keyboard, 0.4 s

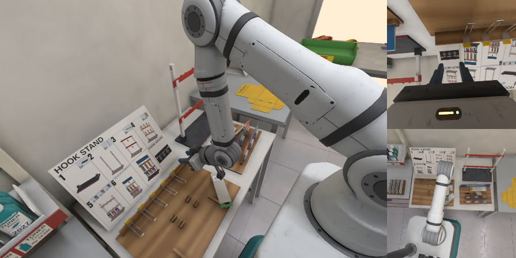R -79 561 494, -68 56 48, -57 1 -82, 38. Base. Camera 1415, -5 64 76, 100 8 0

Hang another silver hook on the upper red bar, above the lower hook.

> a29 f35 s33
